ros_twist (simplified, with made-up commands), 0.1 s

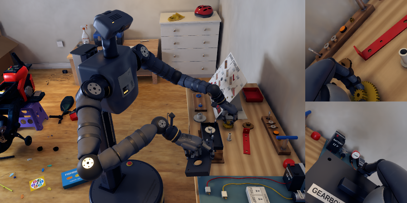R 561 -190 190, 34 3 -94, 93 14 34, 88, tips 16 -2 124, 24 101 125, 6 100 126, -10 43 56, -22 41 51. L 608 279 37, 0 0 -100, -99 -12 0, 12, tips 16 -31 125, 24 -59 125, 7 -58 126, -10 -40 62, -21 -40 56. Base. Camera 744 -943 990, -38 74 -56, 90 42 -6

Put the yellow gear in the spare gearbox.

right_twist: {linear: {x: 0.000, y: 0.000, z: 0.000}, angular: {x: 0.00, y: 0.00, z: 0.00}}
right_gripper: {position: 0.073}
right_thumb: {thumb_x: 0.000, thumb_y: 0.000, thumb_z: 0.000}
right_index: {index_x: 0.000, index_y: 0.000, index_z: 0.000}
right_middle: {middle_x: 0.000, middle_y: 0.000, middle_z: 0.000}
right_ring: {ring_x: 0.000, ring_y: 0.000, ring_z: 0.000}
right_little: {little_x: 0.000, little_y: 0.000, little_z: 0.000}
left_twist: {linear: {x: -0.006, y: -0.022, z: 0.183}, angular: {x: -0.01, y: -0.01, z: -0.18}}
left_gripper: {position: 0.000}
left_thumb: {thumb_x: 0.000, thumb_y: 0.000, thumb_z: 0.000}
left_index: {index_x: 0.000, index_y: 0.000, index_z: 0.000}
left_middle: {middle_x: 0.000, middle_y: 0.000, middle_z: 0.000}
left_ring: {ring_x: 0.000, ring_y: 0.001, ring_z: -0.015}
left_little: {little_x: -0.008, little_y: 0.000, little_z: -0.010}
cmd_vel: {linear: {x: 0.000, y: 0.000}, angular: {z: 0.00}}
